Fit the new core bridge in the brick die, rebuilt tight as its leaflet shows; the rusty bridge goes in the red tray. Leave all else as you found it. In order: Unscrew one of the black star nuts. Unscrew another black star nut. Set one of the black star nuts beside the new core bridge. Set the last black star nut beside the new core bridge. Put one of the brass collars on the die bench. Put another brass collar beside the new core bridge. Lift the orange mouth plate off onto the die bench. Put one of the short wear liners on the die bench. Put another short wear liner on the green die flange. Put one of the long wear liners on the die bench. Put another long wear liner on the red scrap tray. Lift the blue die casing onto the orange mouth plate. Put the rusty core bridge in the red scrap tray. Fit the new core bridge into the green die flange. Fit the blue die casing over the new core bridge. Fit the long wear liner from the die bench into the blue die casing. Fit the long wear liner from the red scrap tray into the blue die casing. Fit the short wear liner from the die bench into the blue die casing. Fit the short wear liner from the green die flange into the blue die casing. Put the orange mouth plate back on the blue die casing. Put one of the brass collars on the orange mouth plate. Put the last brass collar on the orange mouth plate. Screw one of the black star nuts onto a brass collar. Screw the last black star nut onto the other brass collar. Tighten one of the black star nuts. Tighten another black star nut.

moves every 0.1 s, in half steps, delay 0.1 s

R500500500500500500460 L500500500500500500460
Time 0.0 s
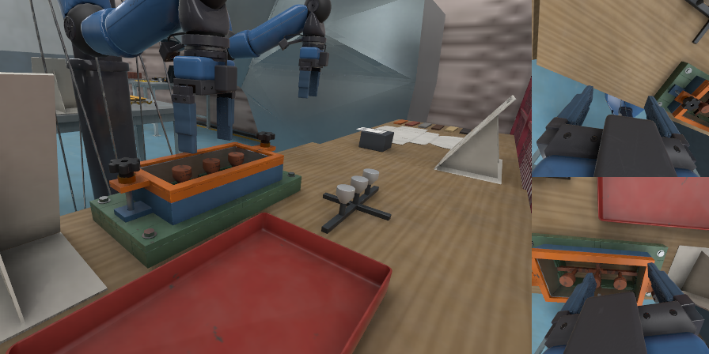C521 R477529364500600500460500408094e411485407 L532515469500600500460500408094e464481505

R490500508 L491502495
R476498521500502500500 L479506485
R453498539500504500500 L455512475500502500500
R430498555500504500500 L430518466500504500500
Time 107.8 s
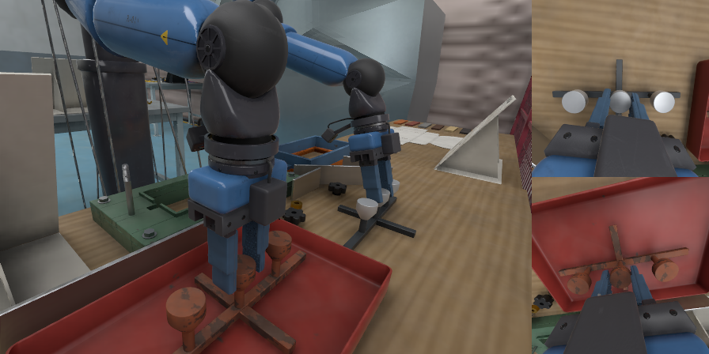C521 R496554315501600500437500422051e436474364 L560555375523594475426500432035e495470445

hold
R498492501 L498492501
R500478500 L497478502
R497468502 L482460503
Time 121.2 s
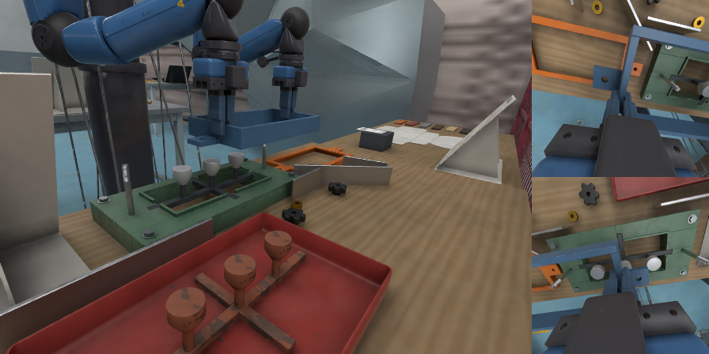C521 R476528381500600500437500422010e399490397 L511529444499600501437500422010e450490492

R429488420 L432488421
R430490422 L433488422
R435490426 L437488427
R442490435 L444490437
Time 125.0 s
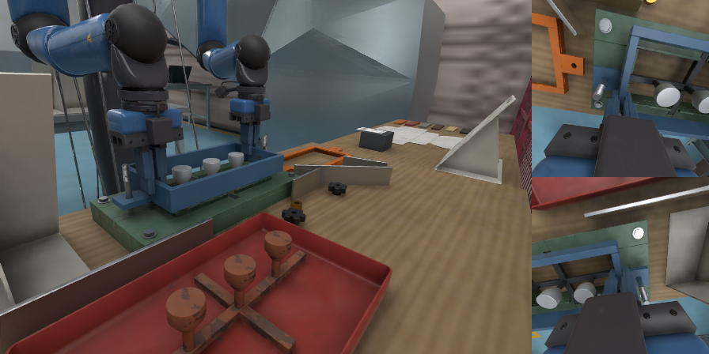C521 R455550357501600500437500423010e389490403 L491550420500600500437500423010e455490491

R498512501 L501510502
R498504501 L498504501
R498496501 L498496501
hold
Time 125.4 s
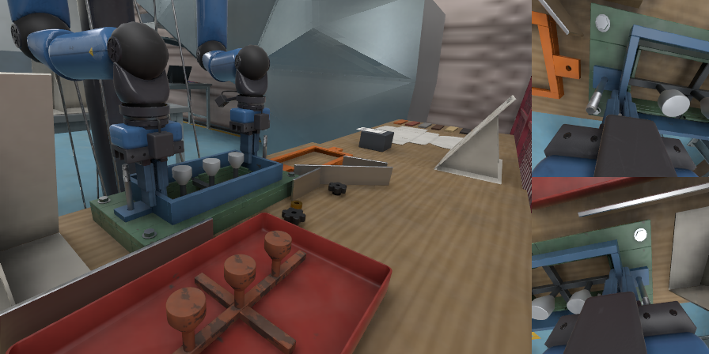C521 R455554357500600500437500423010e389490402 L491554420500600500437500423010e455490491

hold
R498500501500500500518 L501498502499502498518
hold
hold
hold
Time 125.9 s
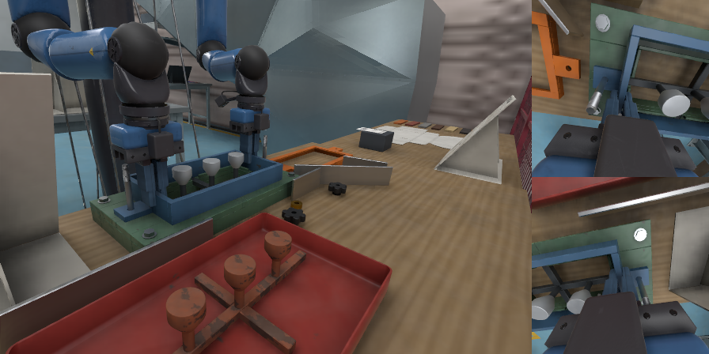C521 R455554357500600500437500423010e389490402 L491553420500600500436500423026e455490491

hold
hold
L498500501
hold
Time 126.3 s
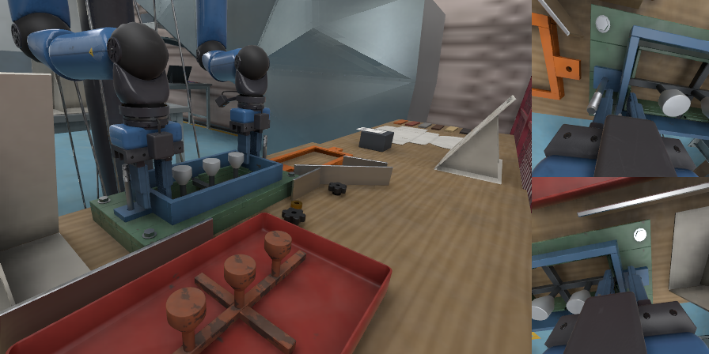C521 R455554357500600500437500423028e389490402 L491554420500600500436500423028e455490491

R501490502 L500490500
R501474502 L500474500
R500456500 L500458500
R500444500 L500446500
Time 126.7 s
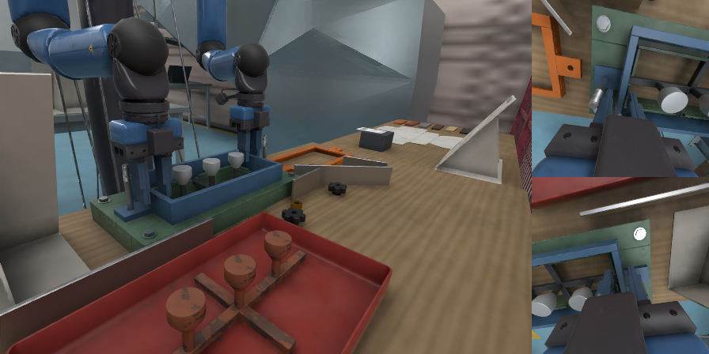C521 R455550357500600500437500423028e389490402 L491550420500600500436500423028e454490492

R500440500500502500500 L500438500
R500444497500506500500 L500436500
R501460492500512500496 L503442500500498500496
R506484484500520500500 L508454501502496499500
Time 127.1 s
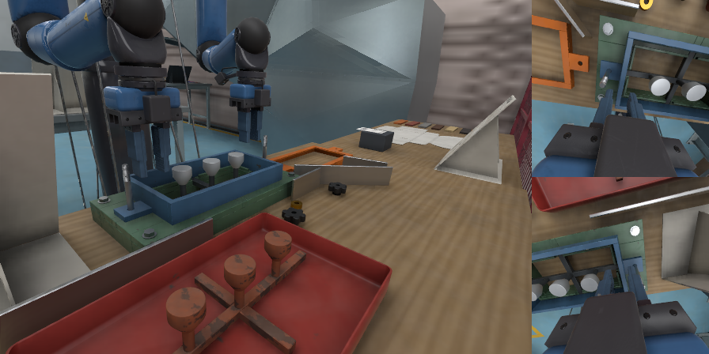C521 R455538356501600500434500425028e390490402 L491537420501600499436500423028e455490491

R507500478500528500500 L526472502503490500500
R509506474500534500500 L551490503501482502500
R508506473501536502500 L575506506500474500500
R508504473501536502500 L589516508500468500500
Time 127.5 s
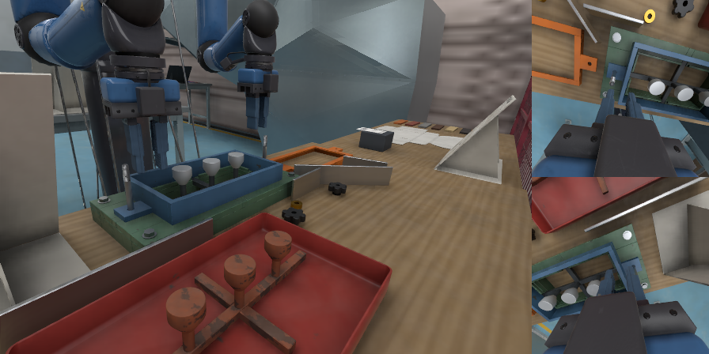C521 R457538352501600500419500441024e394490399 L499532421500600500445500417024e457490486

R509504474500536500500 L595526509500466500500
R509502474499536498500 L595536509500468500500
R508502473500536500500 L592540509500468500500
R508502473500536500500 L592540509499466498500
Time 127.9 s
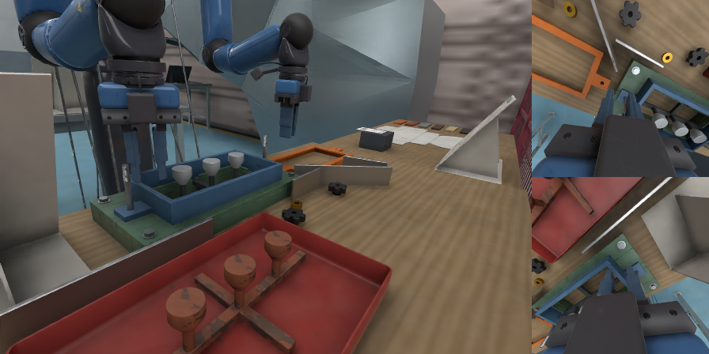C521 R459538346501600500406501466024e398490396 L520539423499600500467500406024e465489479

R509502474500536500500 L593538508500466497500
R508502473500536500500 L596536508500468497500
R508502473498536501500 L593534508499468498500
R509502474498536501500 L589532508499468498500
